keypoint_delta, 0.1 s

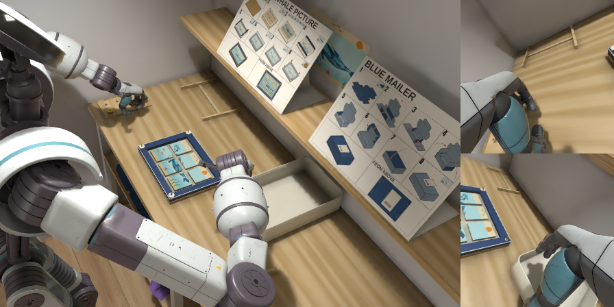R 88 1207 1118, -1 100 0, 41 0 91, 110, tips 22 -7 153, 34 123 155, 9 123 155. L -340 1288 1615, 0 100 0, -61 0 -79, 17, tips 24 -32 133, 25 -84 136, 9 -54 93. Base. Camera 1342, 4 68 73, 100 -5 0

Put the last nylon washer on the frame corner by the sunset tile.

R500500500502499504499500496t500500500i500500500m500500500 L472504559502500495496500510t500500500i500500500m500500500 B500500500
